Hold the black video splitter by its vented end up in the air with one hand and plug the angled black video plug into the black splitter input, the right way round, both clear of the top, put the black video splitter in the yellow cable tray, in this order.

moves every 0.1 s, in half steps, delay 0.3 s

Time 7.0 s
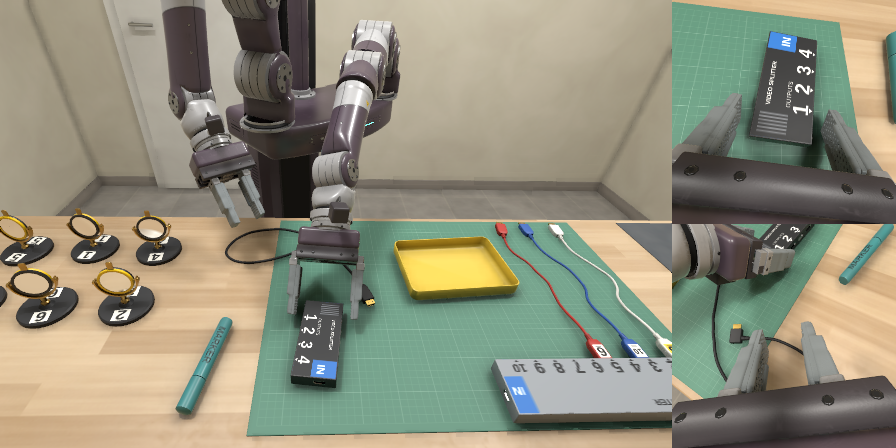C536 R467595377546569444423499436036e449488427 L501613339494564424400500508084e518550447

hold
hold
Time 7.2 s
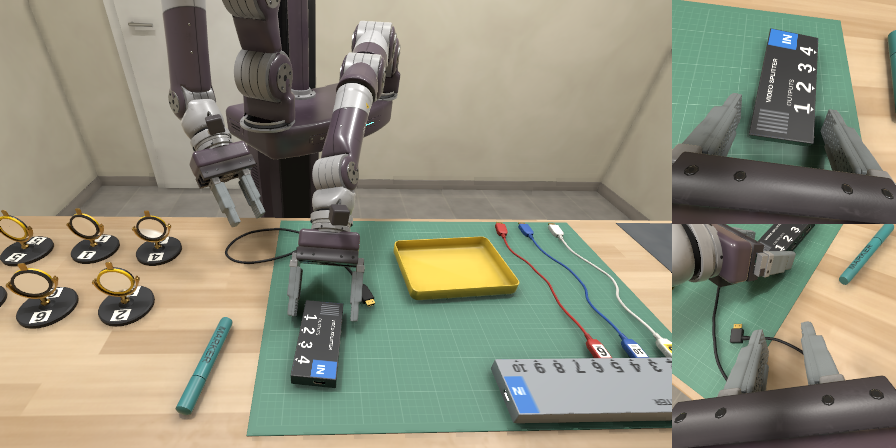C536 R468595377546569444423499436036e449488427 L501613339494564423400500508084e518551447

hold
L500498502
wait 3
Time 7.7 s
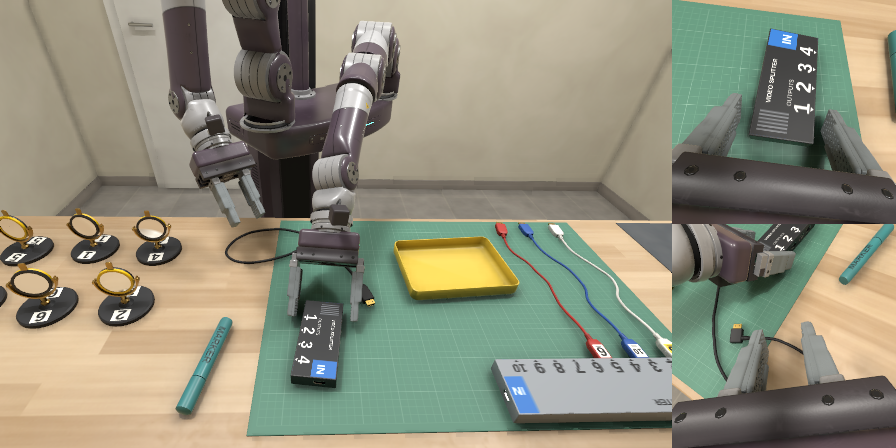C536 R467595377546569444423499436036e449488426 L501613339494564423400500508084e518551447

L500498504500500502460
L500498504500500502460
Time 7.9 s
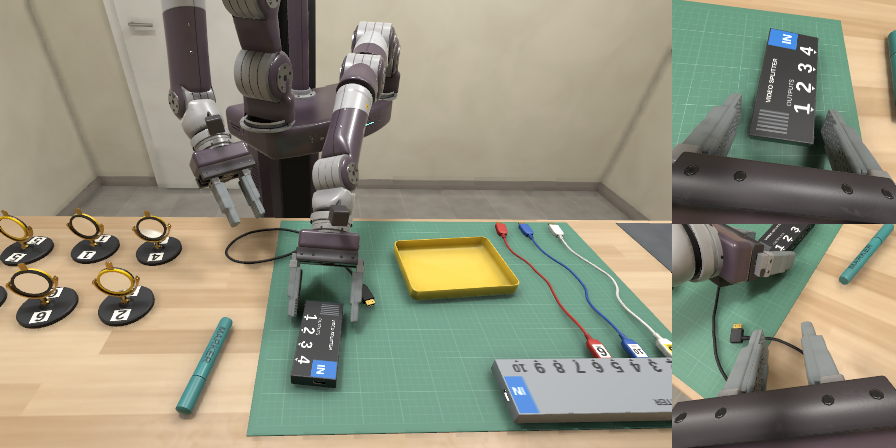C536 R467595377546569444423499436036e449488426 L501613339494564423400500508084e518551447

L500498502498500500460
L500504504500500500460
L500502502500500500490
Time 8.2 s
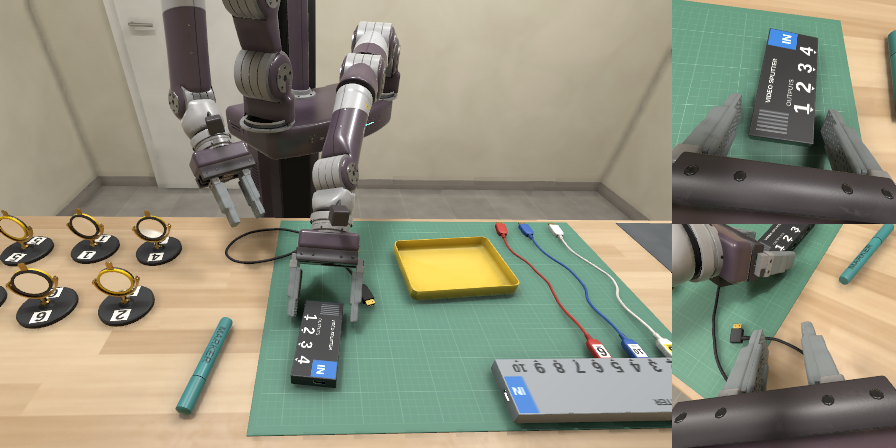C536 R467595377546569444423499436036e449488426 L501613339493564423400500508076e518551447

L500502502500500498490
L500502502500500498490
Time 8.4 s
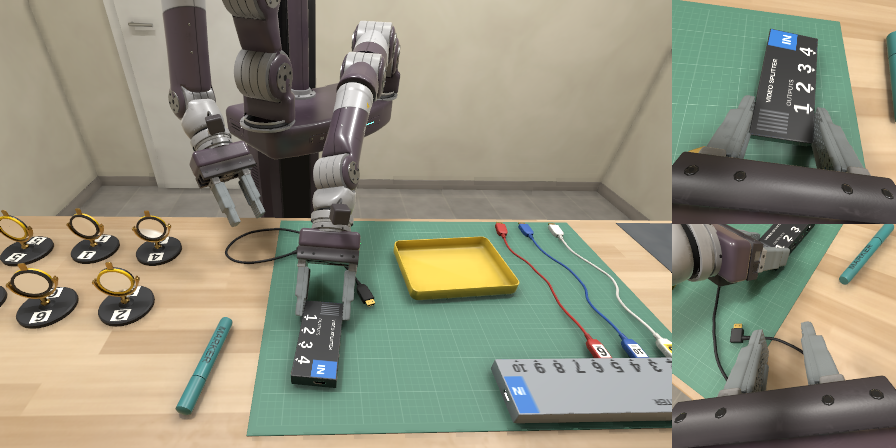C536 R468595377546569444423499436036e449488426 L501613339493563423400500508060e518551447

hold
hold
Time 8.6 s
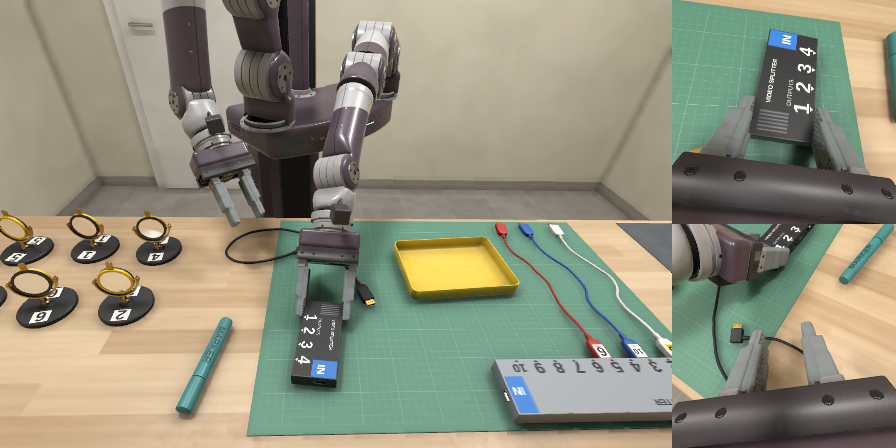C536 R468595377546569444423499436036e448488426 L501613339493564423400499508060e518550447

hold
hold
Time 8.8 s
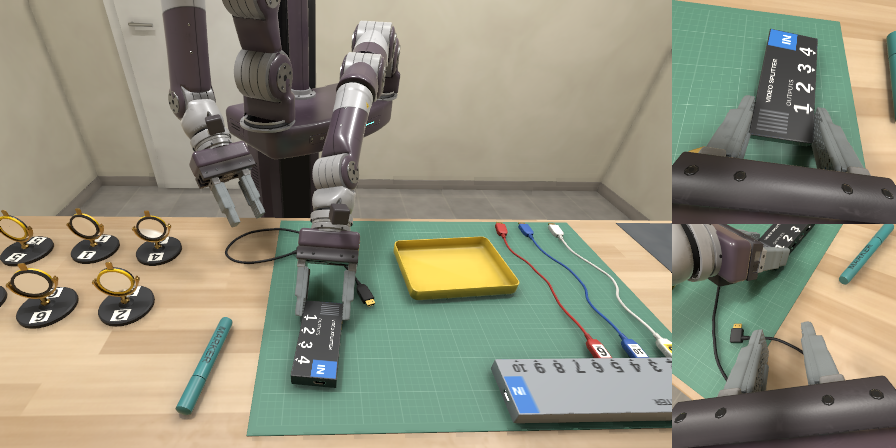C536 R467595377546569444423499436036e448488426 L501613339493564423400500508060e518551447

R502500502502500504500 L496466502500498506500
R502500504506500508500 L492432502501496512500
R504500508508500508500 L484420505497494524500
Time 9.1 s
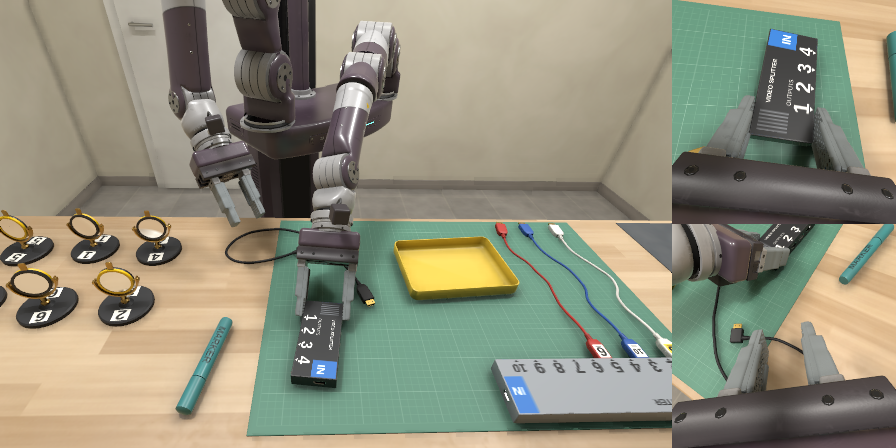C536 R467595377546569444423499436036e448488426 L501613339493564423400500508060e518551447

R506502510506502508500 L481442517493494532500
R506504510506502510500 L490464535479498527500
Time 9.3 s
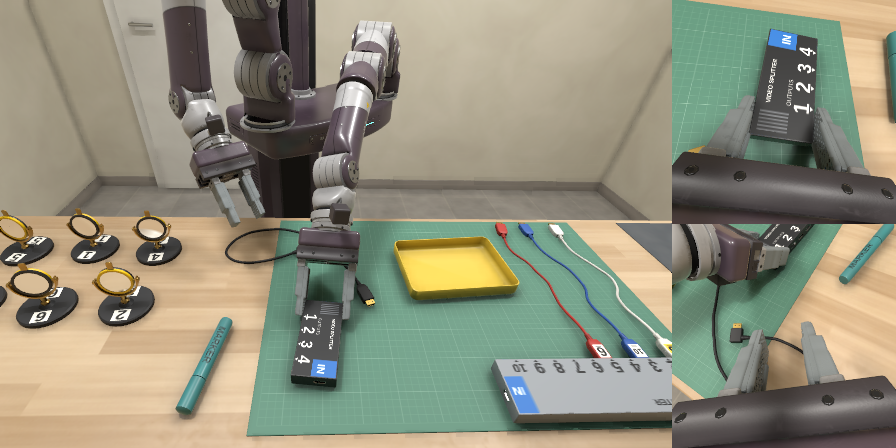C536 R468596377545570445423499436036e449488427 L501611339493564424400498508060e518549447

R506504510509502512500 L504482550467504516500
R511504512507502512500 L517490555464516502500
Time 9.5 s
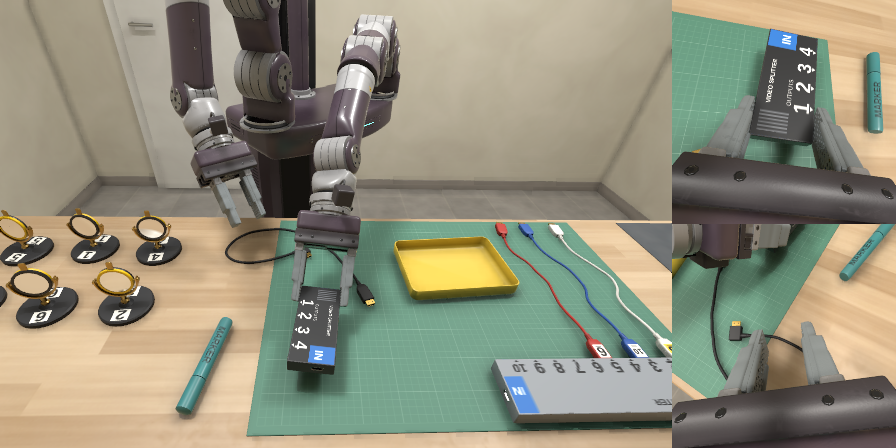C536 R468596377543573447423499436036e451487427 L499603339490563423401490506060e518541447

R513506513507502512500 L526492551468526491500
R515510515504504510500 L532494543473532485500
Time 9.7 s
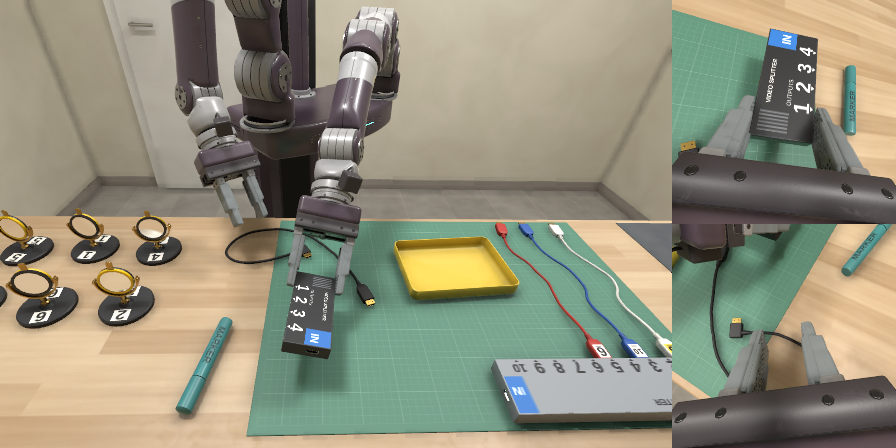C536 R468597378540576448423497436036e452486428 L498599342484557419402480506060e519534450

R519512517504506508500 L534492536477536483500
R521510519500506506500 L536490534481538481500
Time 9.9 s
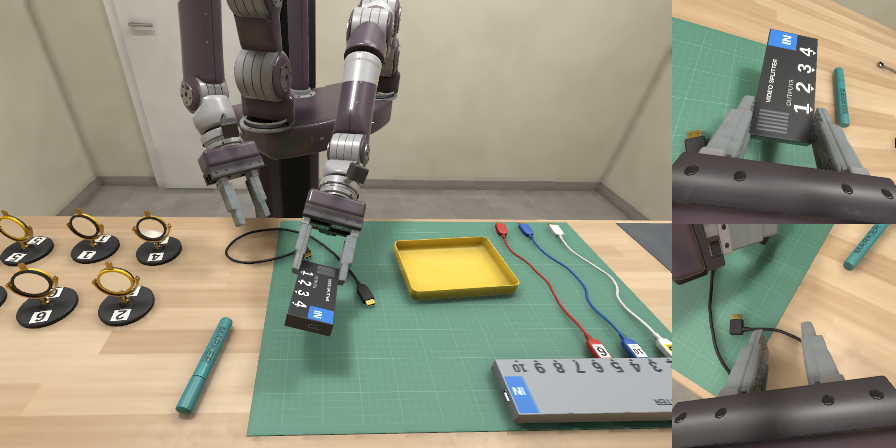C536 R469597379536579450423496437036e455486429 L500599348479545413403480513060e521531453

R521508521498504502500 L538488534485538481500
R521508521496504498500 L540486534487538481500
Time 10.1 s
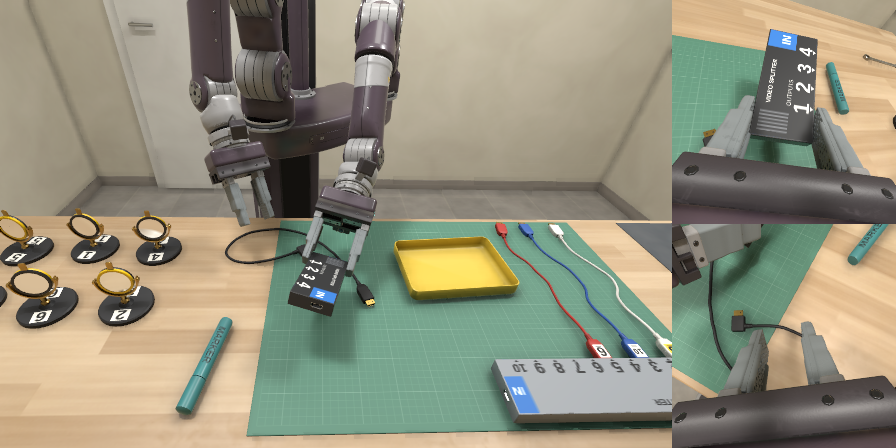C536 R471598380533581452422494438036e457485430 L503598353472537412404488526060e526529454

R523508519496506496500 L540484532489538478500
R525508517494506494500 L540484532489538476500
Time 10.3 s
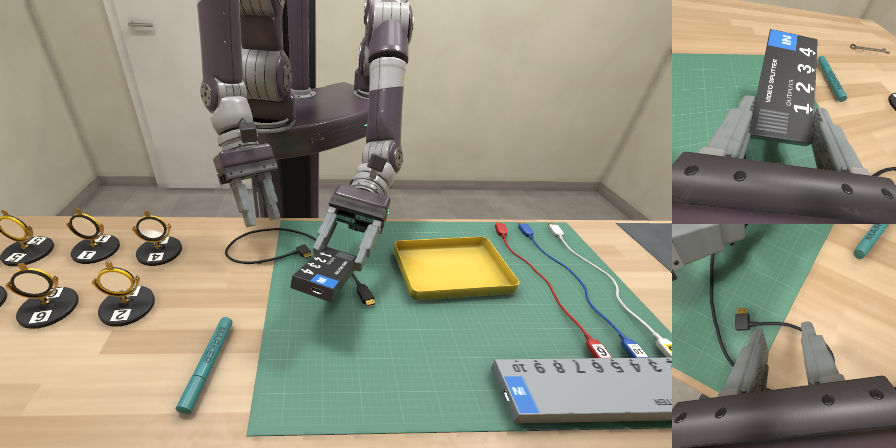C536 R473600382529582451421493440036e459486431 L507598356462534414408497539060e531528455

R527506515492504490500 L540484534491538476500
R525506515492504490500 L540484536493538476500
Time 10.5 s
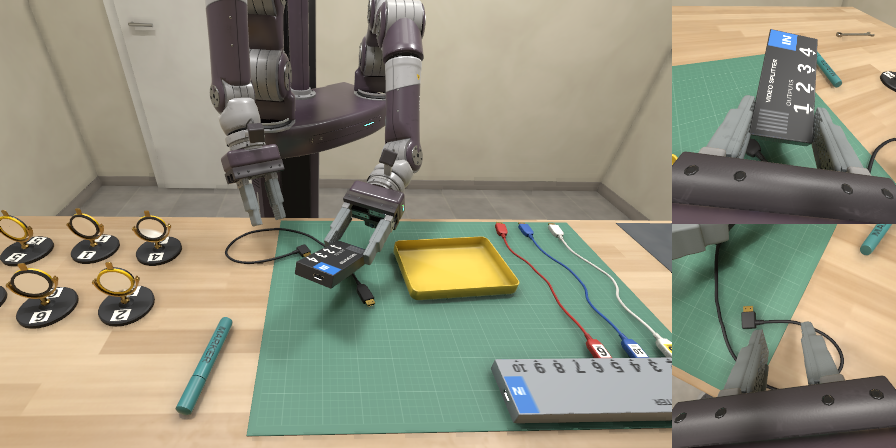C536 R475601384529581450420492441036e461487432 L511597360453533418415505552060e537527455

R523506513492504490500 L542482536493538474500
R520506509492504490500 L542482536493538474500
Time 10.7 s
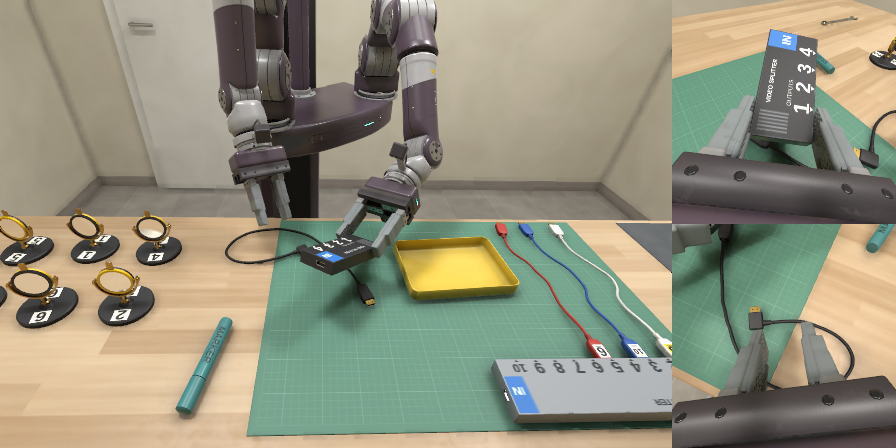C536 R478602385529580447418492443036e462488433 L515595363445535424423515563060e542526455

R518504507491502488500 L542482536493538474500
R516506505493502488500 L544482536495536474500
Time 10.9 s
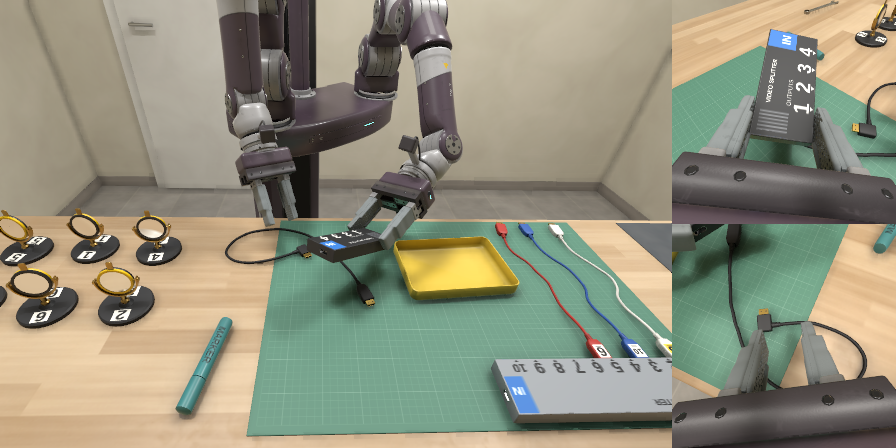C536 R481603387531577445417494445036e463490432 L519594367438538432435523572060e546524456

R514508503494502490500 L546482536495536474500
R514508503494502490500e503524488 L544482536495536474500
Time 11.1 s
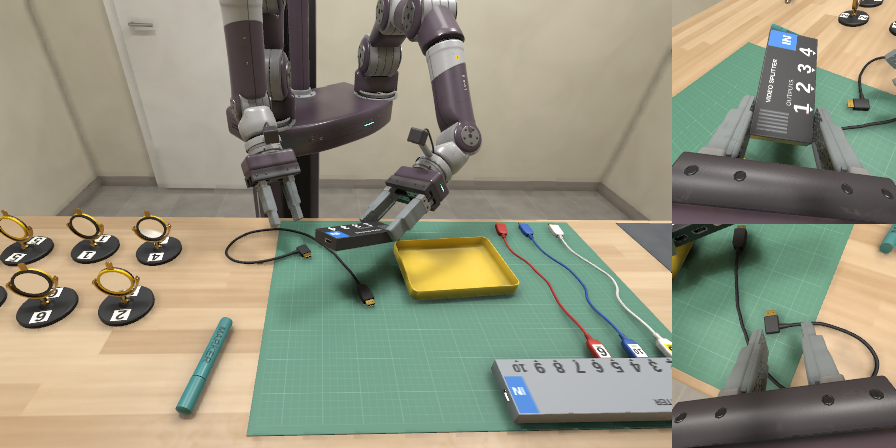C536 R483604387533574442416495446036e464492431 L524593371433543440448530580060e550523456

R514508503496502490500 L538486532497532476500
R508504504498500494500 L525490521499518486500
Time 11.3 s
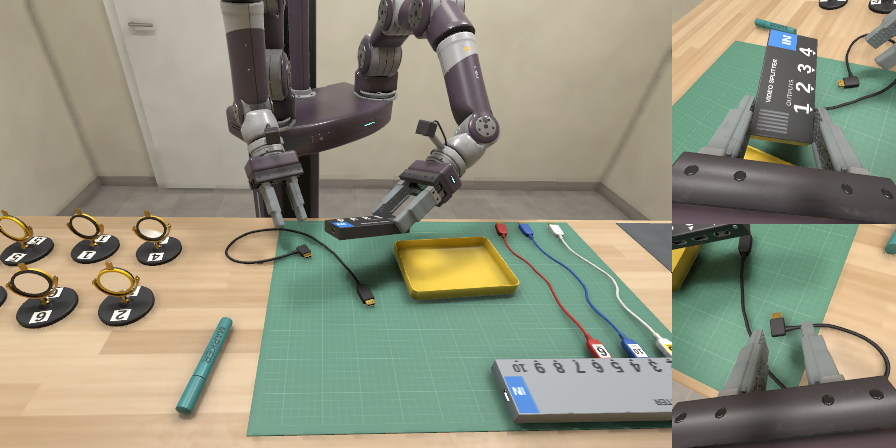C536 R485605388535571440415497447036e464494430 L528591374430549448463536585060e553521457

L508492508500506496500
R500498502
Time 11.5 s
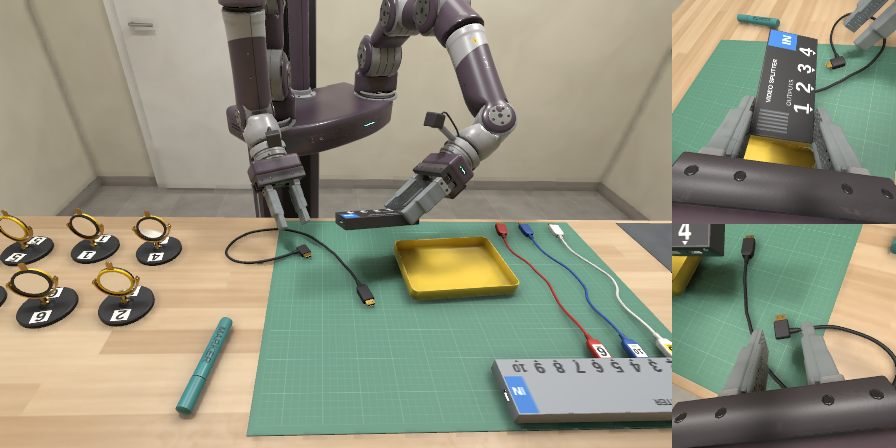C536 R486606387537569438415498448036e464497428 L533590378428555457478541589060e556520458

L500496502
R502500500
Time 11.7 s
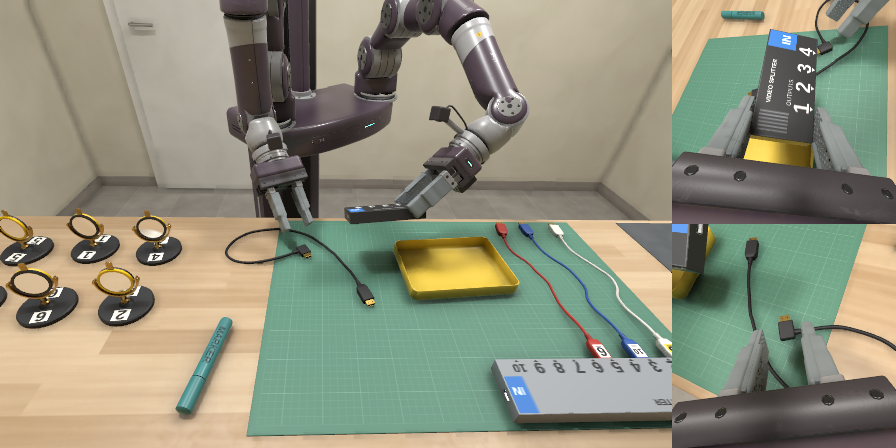C536 R487606388539567437415500448036e465498427 L536589380429560463488542590060e557520458

R506518492498500500500
R509536484
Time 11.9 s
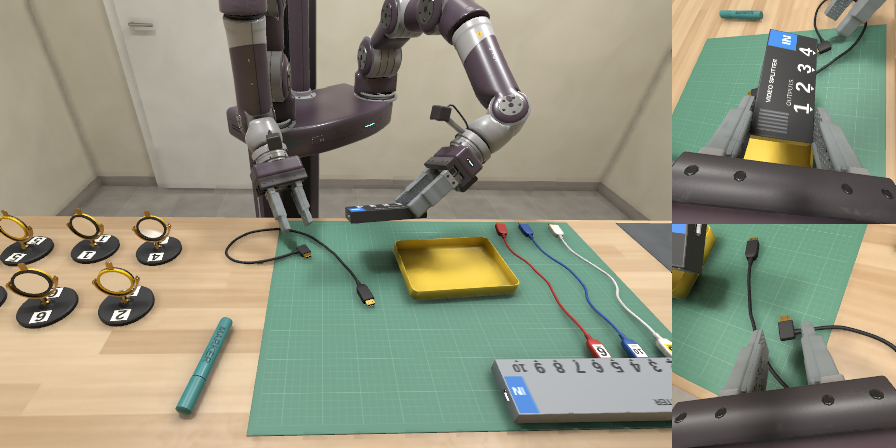C536 R487606388539567437415500448036e465498427 L536589380429560463488542590060e557520458

R509538484
R508530490
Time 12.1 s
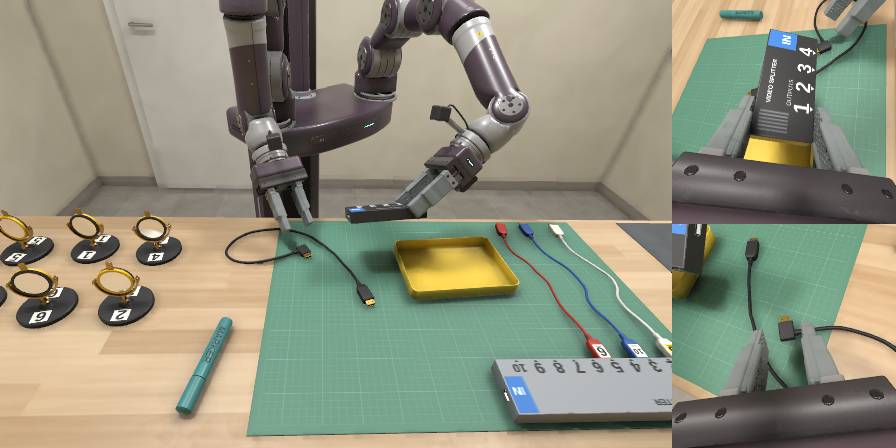C536 R488607387539567437415500448036e465498427 L536589380429560463488542590060e557520458

R502514498
R500502504
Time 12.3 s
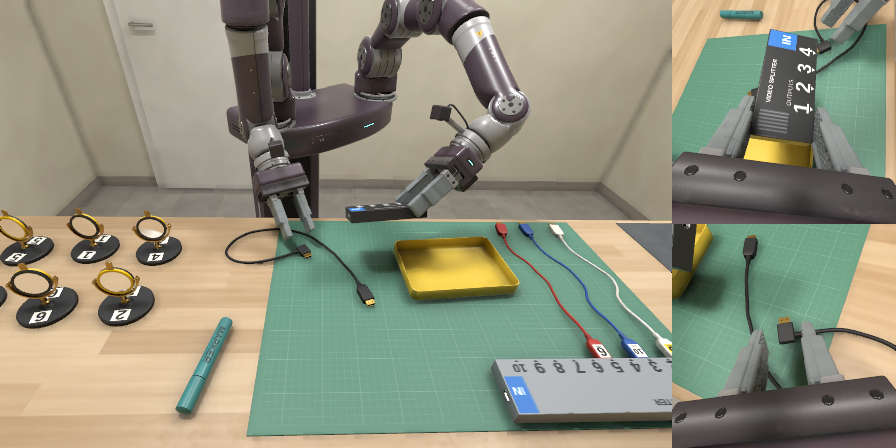C536 R489611385539567436415500448036e466503423 L536589380429560463488542590060e557520458

R500498504
hold
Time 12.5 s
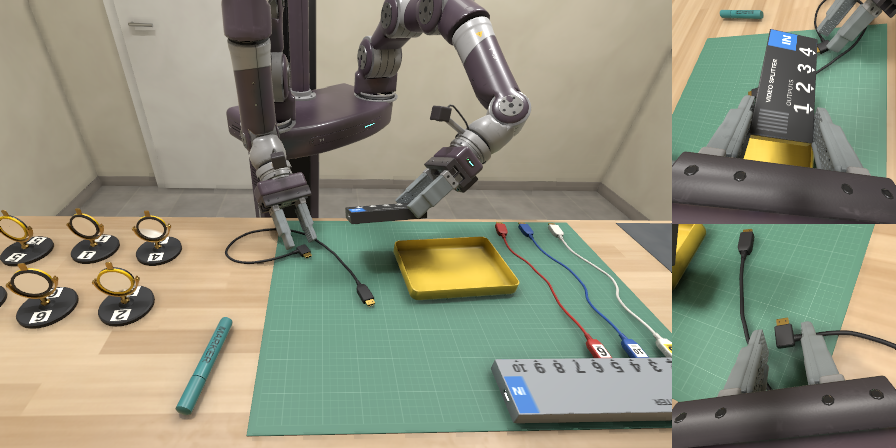C536 R489614384539567437415500448036e467506420 L536589380429560463488542590060e557520458

hold
hold
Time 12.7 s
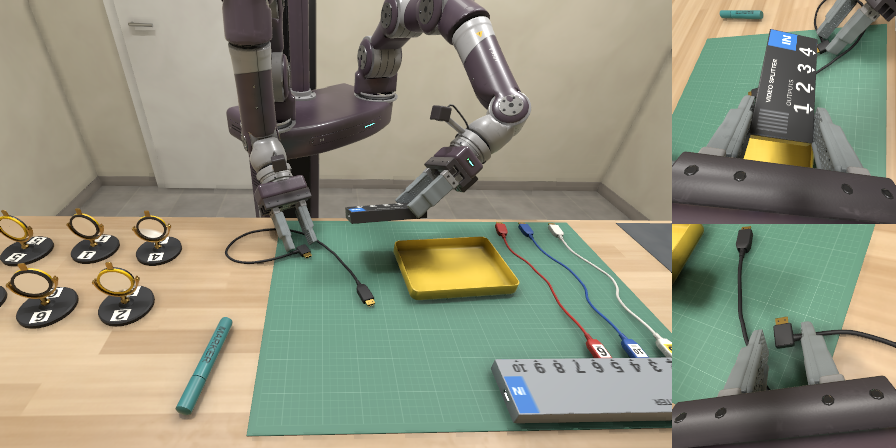C536 R489615384539567436415500448036e467507420 L536589380429560463488542590060e557520458

hold
R498498502
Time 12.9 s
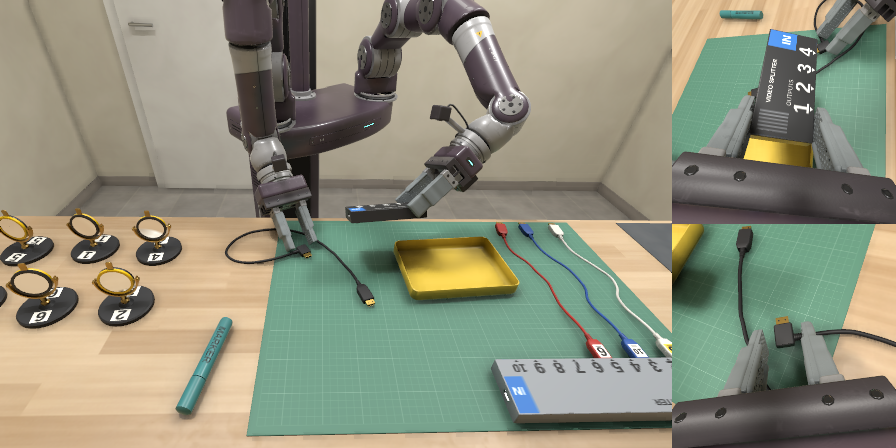C536 R489615384539567436415500448036e467507420 L536589380429560463488542590060e557520458

hold
hold
hold
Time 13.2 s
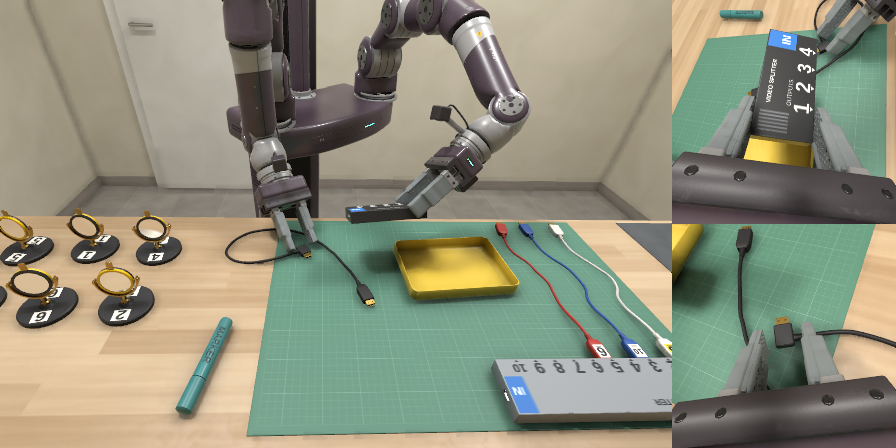C536 R489615384539567436415500448036e467507420 L536589380429560463488542590060e557520458

R500498502500500500464
hold
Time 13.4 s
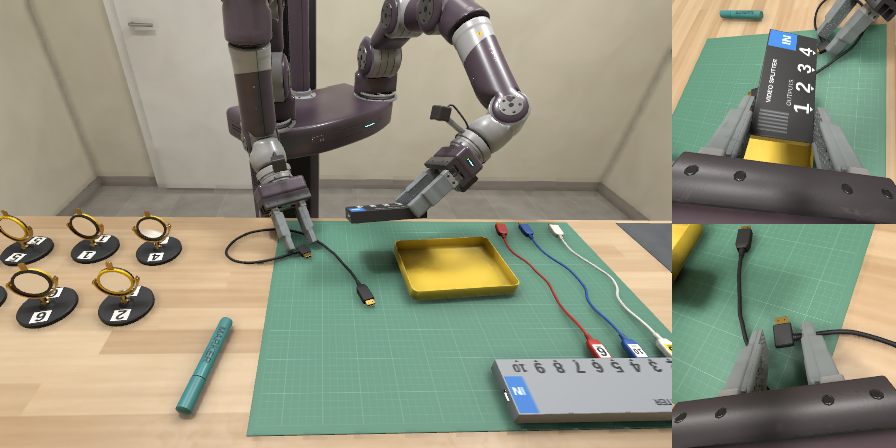C536 R489615384539567436415500448036e467507420 L536589380429560463488542590060e557520458

hold
hold
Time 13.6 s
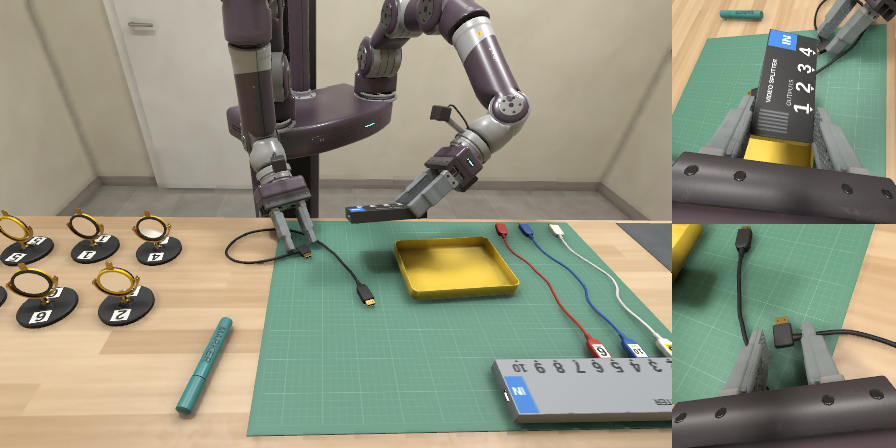C536 R489615384539567436415500448036e467507420 L536589380429560463488542590060e557520458

hold
hold
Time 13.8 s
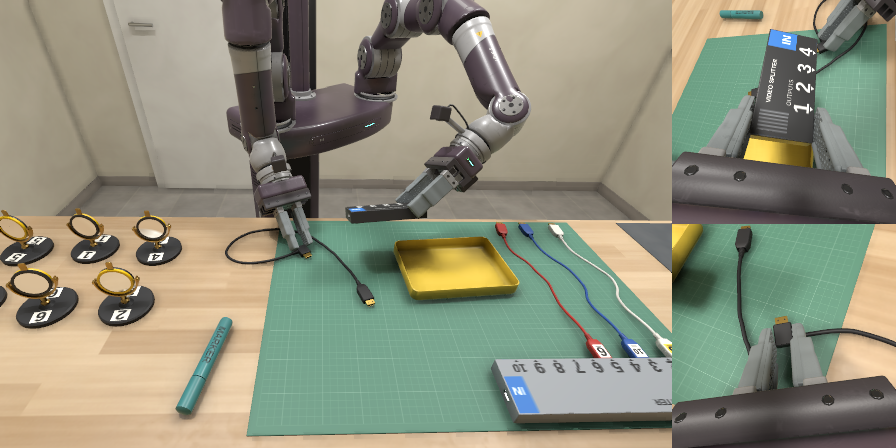C536 R489615383539567437415500448019e467507420 L536589380429560463488542590060e557520458

R502462498498494500500e494468540 L500498504500502502500
R506432492498488502500e489442565 L500498504502504502500
R509436486498478504500 L502496506502506502500
